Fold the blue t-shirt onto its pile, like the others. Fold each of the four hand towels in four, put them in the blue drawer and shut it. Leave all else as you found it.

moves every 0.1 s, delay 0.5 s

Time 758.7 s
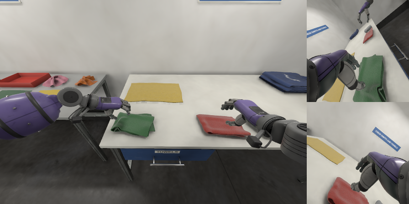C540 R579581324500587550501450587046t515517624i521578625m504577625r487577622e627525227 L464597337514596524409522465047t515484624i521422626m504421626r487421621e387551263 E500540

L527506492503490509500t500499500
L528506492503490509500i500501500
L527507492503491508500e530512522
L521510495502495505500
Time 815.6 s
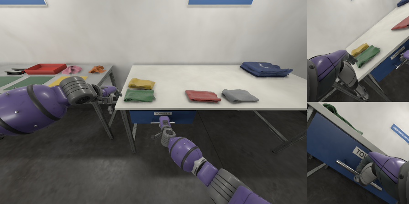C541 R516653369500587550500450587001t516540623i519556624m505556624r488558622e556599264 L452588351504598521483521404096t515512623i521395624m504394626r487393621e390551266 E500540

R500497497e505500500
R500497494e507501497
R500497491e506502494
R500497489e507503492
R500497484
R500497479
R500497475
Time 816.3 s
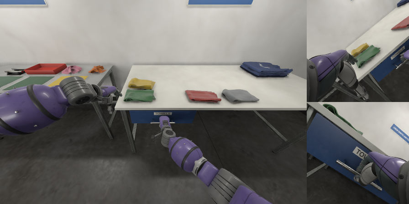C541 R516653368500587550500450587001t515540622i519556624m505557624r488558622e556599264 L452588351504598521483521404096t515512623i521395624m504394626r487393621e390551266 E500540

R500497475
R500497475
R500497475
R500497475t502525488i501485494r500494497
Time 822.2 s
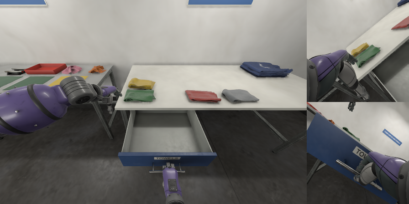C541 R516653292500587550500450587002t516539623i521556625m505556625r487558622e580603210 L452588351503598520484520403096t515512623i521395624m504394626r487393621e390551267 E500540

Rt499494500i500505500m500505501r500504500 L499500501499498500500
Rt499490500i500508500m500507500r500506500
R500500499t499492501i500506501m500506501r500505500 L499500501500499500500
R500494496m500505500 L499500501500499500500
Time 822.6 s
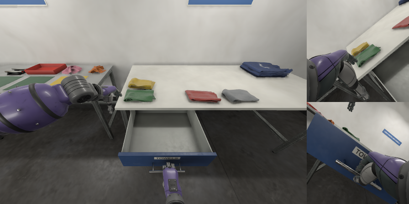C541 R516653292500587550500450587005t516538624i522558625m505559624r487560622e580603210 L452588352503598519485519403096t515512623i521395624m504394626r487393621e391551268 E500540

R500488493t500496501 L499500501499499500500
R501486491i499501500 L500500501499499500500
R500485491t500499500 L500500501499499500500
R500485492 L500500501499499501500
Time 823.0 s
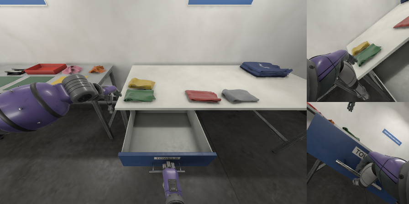C541 R516652292500587550500450587024t515528624i522567625m504567625r487568622e580603210 L451588352503598518487518403096t515512623i521395624m504394626r487393621e391551268 E500540

R501484492t500497500i500502500m500502500r500502500 L499500501499499501500
R505480497t500496500i500504500m500504500r500504500 L500500501499499500500
R509475502t500497500i500503500m500503500r500503500e513493502 L500500501
R512473504t500495500i500505500m500506500r500506500e515493505 L500500501500499500500
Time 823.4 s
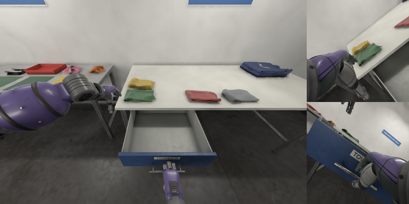C541 R516647288500587550500450587031t515524624i521570625m504570625r487571622e582602207 L451588353503599517489517402096t515512623i521395624m504394626r487393621e391551269 E500540

R513472505t500498500i500502500m500502500r500502500e515493504 L499501501499498500500
R513472505t500493500i500507500m500507500r500507500e514493503
R512471505t500498500i500502500m500502500r500502500e513492504 L499499501
R512473504t500493500i500507500m500507500r500507500e512493505 L499500501499499500500
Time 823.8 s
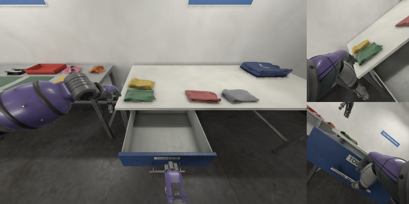C540 R518638287500587550500450587038t515521624i521573625m504573625r487574622e585600206 L451588353502599515490516402096t515512623i521395624m504394626r487393621e392551270 E500540

R513473506t500498500i500501500m500501500r500501500e512494507
R514478516498500500500t500493500i500507500m500506500r500506500e511496516 L500501501499498500500
R515481528496500500500t500498500i500502500m500501500r500501500e510497526 L500500501
R516485533495500500500t501493500i500507500m500507500r500507500e509496531 L500500502
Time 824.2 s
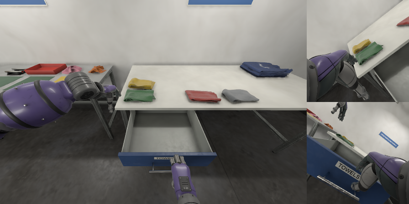C541 R524626289500587550500450587048t515515624i521579625m504579625r487579622e591597207 L451588353502599515491515401096t515512623i521395624m504394626r487393621e393551270 E500540

R516485534495500500500t501498500i500501500m500502500r500502500e509495533 L499501501499499501500
R517484532494500500500t500493500i500506500m500507500r500507499e509493533
R517482532494500500500t500498500i500502500m500502500r500502499e509491533 L500500501499499500500
R517482532494500500500t500493500i500507500m500507500r500507500e509489533
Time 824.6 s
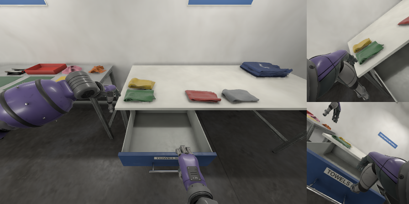C540 R530616296500588547500453588058t514510624i521584626m504583625r487584622e596594214 L450588354502599513494513401096t515512623i521395624m504394626r487393621e393551271 E500540

R517484532494500500500t500498500i500502500m500502500r500502500e507488531 L499500501500499500500
R517484533494500500500t500493500i500507500m500507500r500507500e506488530 L499500501499498500500
R516484532495500500500t500497500i500503500m500503500r500502500e504487528 L499500501
R517483533495500500500t500493500i500507500m500507500r500507500 L499500501499499500500
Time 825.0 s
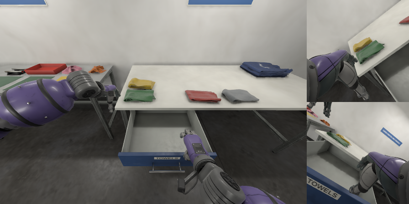C541 R536611308500592540500460592067t515506624i521588626m504588625r487589622e599593224 L450588354501599512495512401096t515512623i521395624m504394626r487393621e393551271 E500540

R516484532495500500500t500497500i500502500m500503500r500503500 L499500501
R517484532494500500500t500494500i500506500m500506500r500506500 L500500501499499500500
R516484532494500500500t500497500i500503500m500503500r500503500 L500500501
R517483534495500500500t500495499i500505499m500506500r500506500 L500500501499499500500
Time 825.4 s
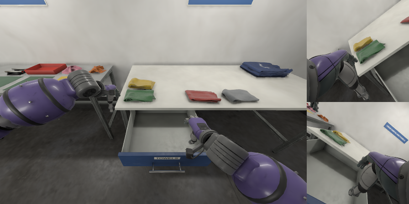C541 R544603323500595531500469595081t515499624i521595626m504595625r487595622e603586241 L450588354501599511497511401096t515512623i521395624m504394626r487393621e394551272 E500540

R516484533495500500500m500503500r500503500
R517484532495500500500t500495498i500505498m500505500r500505500 L499500501500498500500
R515486530495500500500t500497499
R510491519 L500501501499499500500
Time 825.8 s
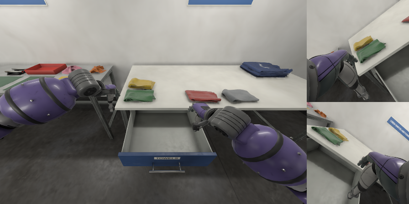C541 R551596337500597523500477597093t515493624i521602626m504600625r487601622e603581252 L450589355501600510498510401096t515512623i521395624m504394626r487393621e395551273 E500540

hold
R500499500
hold
hold
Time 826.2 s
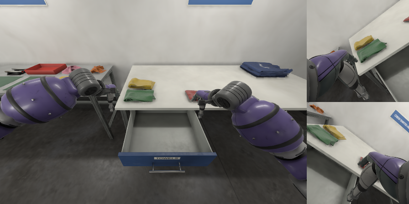C541 R558590350500599514499486599096t515489623i521601626m504605625r487606622e600576263 L449589355500600509500509400096t515512623i521395624m504394626r487393621e395551273 E500540

B504498500
B512494500
B524488501
B536481501
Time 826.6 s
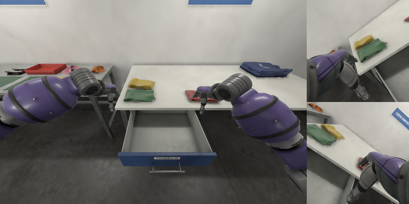C540 R559589352500599514499486599096t515488623i521601626m504606625r487607622e600575265 L449589355500600509500509400096t515512623i521395624m504394626r487393621e395551274 E500540

B546476501
B552473501
B555472501
B555472501
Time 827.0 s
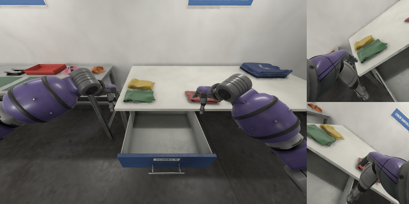C540 R559588352500599515499485599096t515488623i521601626m504606625r487607622e600575266 L450588356501600509500509400096t515512623i521395624m504394626r487393621e396551275 E500540

B553472502
B547475502
B540479501
L499499499 B529486500
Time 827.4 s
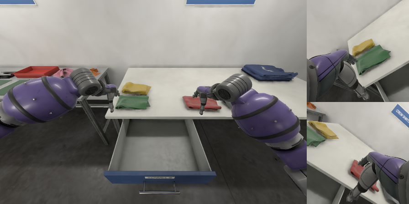C541 R559589352500599514499486599096t515488623i521601626m504606625r487607622e600575264 L449589355500600509500509400096t515512623i521395624m504394626r487393621e395551273 E500540

B518491500
hold
hold
hold
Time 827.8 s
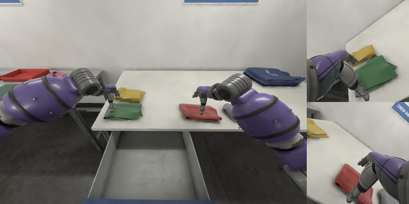C541 R559589351500599514499486599096t515488623i521601626m504606625r487607622e599575264 L449589355500600508500508400096t515512623i521395624m504394626r487393621e395551273 E500540

hold
hold
hold
hold
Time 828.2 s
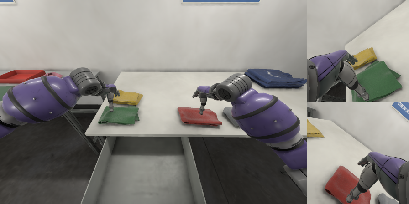C541 R559589351500599514499486599096t515488623i521601626m504606625r487607622e600575264 L449589355500600508500508400096t515512623i521395624m504394626r487393621e395551273 E500540

hold
hold
hold
hold
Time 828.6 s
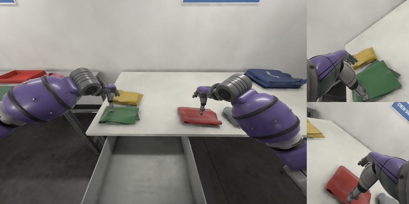C541 R559589352500599514499486599096t515488623i521601626m504606625r487607622e600575264 L449589355500600508500508400096t515512623i521395624m504394626r487393621e395551273 E500540

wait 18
L500501500t500499501i500501501m500502500r500502500
L501509503499500500500
L501517506498500500500t500497501i500502501r500503500
L502521507498500500500t500495502i500503501
L502521507498501500500i500504501m500502500r500503500
L502521506498501500500m500499500
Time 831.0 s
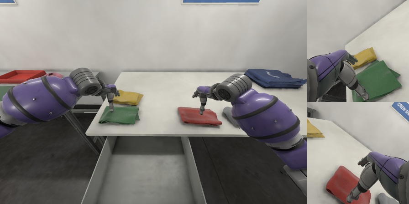C541 R559589352500599514499486599096t515488623i521602625m504606625r487607622e600575265 L449589355500600509500509400096t515512623i521395625m504394626r487394621e395551274 E500540

L502520507498500500500t500493502i499504501m500501500r500504500
L502521507498500500500t500498500i500502500m500504500
L502521506498500500500m500504500
L501516504i500500499m500504500
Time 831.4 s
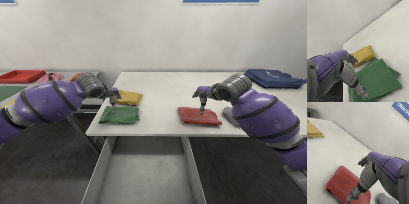C541 R559589352500599514499486599096t515488623i521602625m504606625r487607622e600575265 L450597358500600505500505400095t515507625i521399626m504396626r487397622e398554275 E500540

L500511501t500497500i500501500m499500500
L500509500t500489502i500506501m500502500
L501510500t500499500i500501500m500500499
L500509500t500504499i500498499m500501499
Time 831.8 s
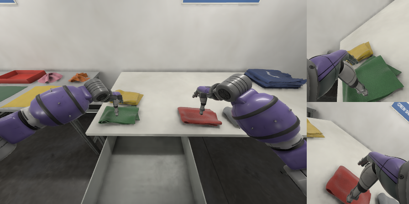C541 R559589352500599514499486599096t515488623i521602625m504606625r487607622e600575265 L451606361500600502500502400087t515503625i521402626m504400626r487401621e402558277 E500540

L500509500
L500509500e500500500
L500510500i500499500
L499509500
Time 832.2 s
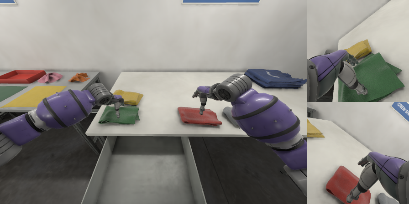C540 R559589352500599514499486599096t515488623i521602625m504606625r487607622e600575265 L451610361500600502500502400079t515497626i521406626m504401626r487401621e402560277 E500540

L500509500
L500506500
Lm500500501
hold
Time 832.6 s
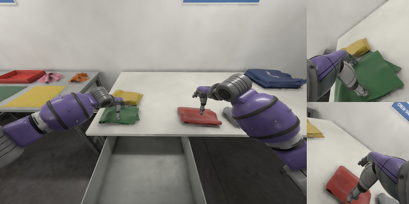C541 R559589352500599514499486599096t515488623i521602625m504606625r487607622e600575265 L451614361500600502500502400088t515504624i521402625m504401625r487401621e403561277 E500540

hold
Lt500497500i500503500m500503500r500503500
Lt500492501i500504501m500502500r500506500
Lt500485502i500508501m500504500r500506500
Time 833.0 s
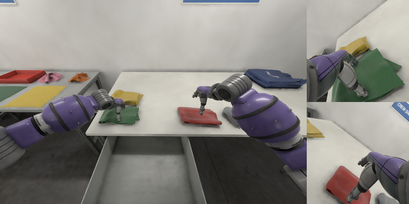C540 R559589352500599514499486599096t515488623i521602625m504606625r487607622e600575265 L451616361500600502500502400088t515505624i521402625m504402626r487401621e403562277 E500540

Lt501481501i500511501m500505500r500505500
Lt501482501i500511501m500506500
Lt501482499i500511500m500507500r500503500
Lt501485498i500511500m500507500r500505500
Lt500490498i500509499m500506500r500506500
Lt500494498i500509499m500507500r500507500
Lt500502499i500503499m500504499r500503500
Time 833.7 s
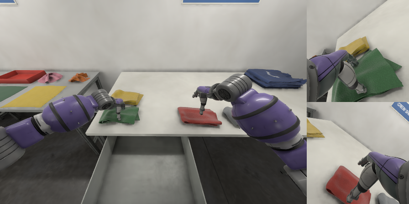C540 R559589352500599514499486599096t515488623i521602625m504606625r487607622e600575265 L451616361500600502500502400068t515491626i521410626m504406625r487408621e403562277 E500540

Lt500511500i500497500m500499500r500499500
Lt499516501i500492500m500496500r500497500
Lt499516501i500492500m500496501r500497500
Lt500512500i500493500m500497501
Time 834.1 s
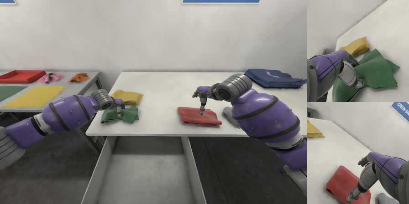C540 R559589352500599514499486599096t515488623i521603625m504606625r487607622e600575265 L451616361500600502500502400046t516477624i521418626m504413625r488412621e403562277 E500540

Lt500508500i500495500
Lt500505499
Lt500497500i500502500m500502500r500502500
Lt500493500r500504500
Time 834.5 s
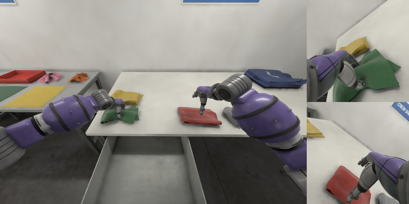C540 R559589352500599514499486599096t515488623i521603625m504606625r487607622e600575265 L451617361500600502500502400058t515488624i521416626m504414625r488414621e403562277 E500540

Lt501482500i500509500m500505499
Lt501473498i500515500m500508499r500504500
Lt502474496i500516499m500509499r500505500
Lt501481496i500515498m500510499r500509500
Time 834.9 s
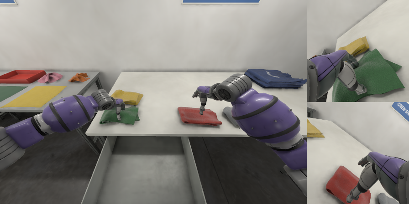C540 R559589352500599514499486599096t515488623i521603625m504606625r487607622e600575265 L451617361500600502500502400071t515498624i521411626m504412625r488413621e403562277 E500540

Lt500492498m500508500r500509500
Lt499501500i500505499m500504500r500505500
Lt499510502i500498500m500498501r500499500
Lt499515502i500494501m500495501r500495500
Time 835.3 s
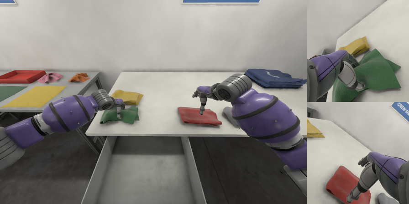C541 R559589352500599514499486599096t515488623i521603625m504606625r487607622e600575265 L451617361500600502500502400050t515482624i521418626m504417625r488416621e403562277 E500540

Lt499514502i500493501m500495501
Lt499510501i500494501m500495501
Lt500504500i500496500
Lt500500499i500497500m500497501
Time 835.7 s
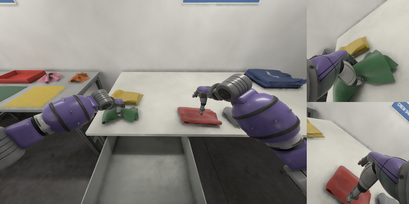C540 R559589352500599514499486599096t515488623i521603625m504606625r487607622e600575265 L451617361500600502500502400030t516471622i521427625m504426624r488425621e403562277 E500540

Lt500496500i500502500m500502501r500503500
Lt500491500i500505500m500502500r500506500
Lt501484498i500509499m500504499
Lt502478496i500513498m500506499r500505500
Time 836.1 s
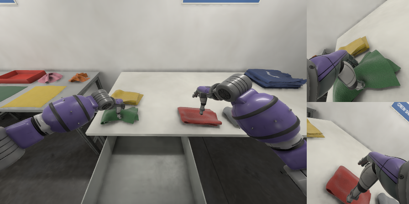C540 R559589352500599514499486599096t515488623i521603625m504606625r487607622e600575265 L451617361500600502500502400051t515487625i521421626m504421625r488421621e403562277 E500540

Lt501481496i500513498m500507499r500504500
Lt501488497m500506499r500505500
Li500509499m500505500r500506500
Lt500494499i500507499
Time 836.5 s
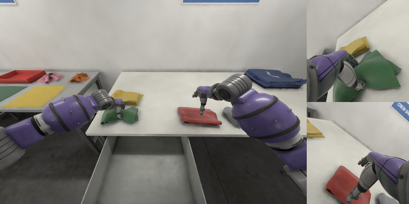C541 R559589352500599514499486599096t515488623i521603625m504606625r487607622e600575265 L451617361500600502500502400041t515479624i521423625m504423625r488425622e403562277 E500540

Lt500492498i500508499m500505500r500504500
Lt500486496i499511497m500506499r500504500
Lt501483495i499513497m500507499r500504500
Lt501481494i499514496m500507498
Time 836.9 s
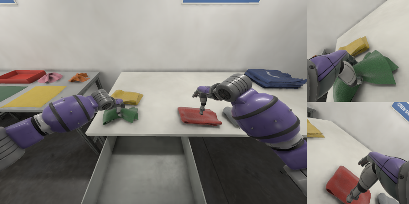C540 R559589352500599514499486599096t515488623i521604625m504606625r487607622e600575265 L451617361500600502500502400024t516469622i521430625m504429624r488430622e403562277 E500540

Lr500503500
Lt501482494i500514497m500507498r500504499
Li500514496
Lt501481493
Li500515496m501507498r500504500
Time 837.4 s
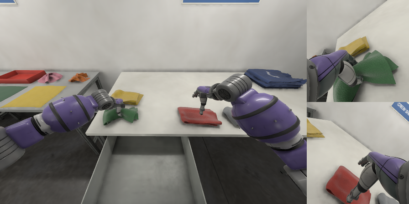C540 R559589352500599514499486599096t515488623i521604625m504606625r487607622e600575265 L451617361500600502500502400020t517467623i520432625m504432625r487433622e403562277 E500540

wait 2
Lt501480493m500508498
Lr500504499
Li499515496
Lt501479492i499516495
Lm500508497
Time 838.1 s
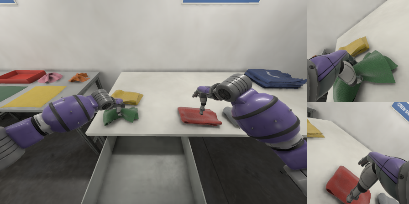C540 R559589352500599514499486599096t515488623i521604625m504606625r487607622e600575265 L451616361500600502499502400018t517467623i520434625m504434625r487436622e403562277 E500540

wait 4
L500498499
L500493498
L499491498r501504499
L499490498
L500490498
L501489498
L501486496500503500500
L502483494500505500500
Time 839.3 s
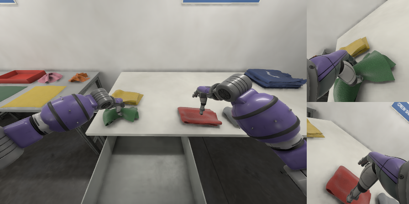C541 R559589352500599514499486599096t515488623i521604625m504606625r487607622e600575265 L451615360500600502500502400017t517466623i520434625m504435625r487437622e403561277 E500540

L502481493500506500500
L502482492500506500500
L502483492500506500500
L502484493500506500500
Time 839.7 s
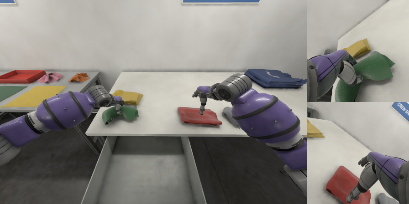C541 R559589352500599514499486599096t515488623i521604625m504606625r487607622e600575264 L451610359500600502498502400017t517466623i520434625m504435625r488437622e401559276 E500540

L501489496500504500500
hold
hold
hold
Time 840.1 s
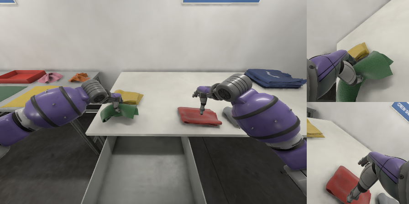C541 R559589352500599514499486599096t515488623i521604625m504606625r487607622e600575265 L452602356500600502489502401017t518466623i520434625m504435625r488437622e398556275 E500540

hold
hold
hold
hold
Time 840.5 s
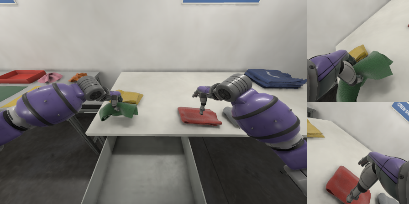C541 R559589352500599514499486599096t515488623i521604625m504606625r487607622e600575265 L452599355500600501486502401017t518466623i520434625m504435625r488437622e397555274 E500540

hold
hold
hold
hold
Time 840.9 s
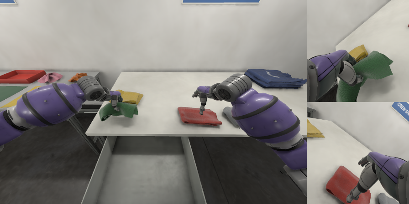C541 R559589352500599514499486599096t515488623i521604625m504606625r487607622e600575265 L452599355501600501486501401017t518466623i520434625m504435625r488437622e397555274 E500540

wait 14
L503500491501507500500
L505500482501513500500
L506500478500515500500e488494488
L506500478500515500500
L506500479500516500500
L506501478500516500500
L506500479500515500500
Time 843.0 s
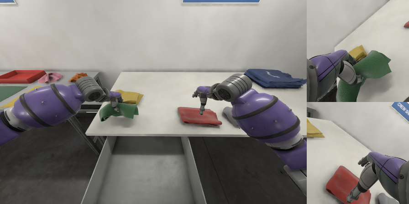C541 R559589352500599514499486599096t515488623i521604625m504606625r487607622e600575264 L453599351501600502477502403016t519466623i520434625m504435625r488438622e395554272 E500540

L506500479500515500500
L506500478500516500500
L506500479500515500500
L506501479499515500500
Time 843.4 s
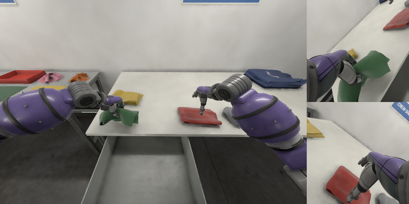C541 R559589352500599514499486599096t515488623i521604625m504606625r487607622e600575264 L456600342501600502455502411016t520466623i520434625m504436625r488438622e390552267 E500540

L506501479499516499500
L505500479500515499500
L506500479500515500500
L506500479500515500500
